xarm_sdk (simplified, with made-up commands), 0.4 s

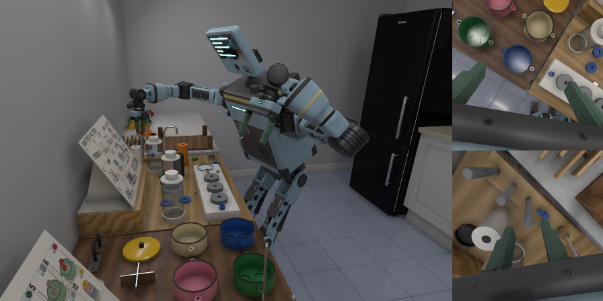R 514 -514 192, 1 -1 -100, -82 -58 0, 36. L 395 393 382, 44 -1 -90, 0 -100 1, 110. Base. Camera 959 1128 654, -50 -80 -33, -85 53 1
right.set_servo_cartesian([514.4, -514.2, 192.0, -179.9, -0.6, -54.8])
right.set_gripper_position(277)
left.set_servo_cartesian([394.6, 392.6, 381.7, 179.6, -26.0, 0.1])
left.set_gripper_position(850)
base.move(0.0, 0.0, 0.0)

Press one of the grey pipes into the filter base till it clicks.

right.set_servo_cartesian([513.7, -514.7, 169.1, -179.9, -0.6, -54.8])
left.set_servo_cartesian([394.7, 392.5, 381.6, 179.6, -26.0, 0.1])
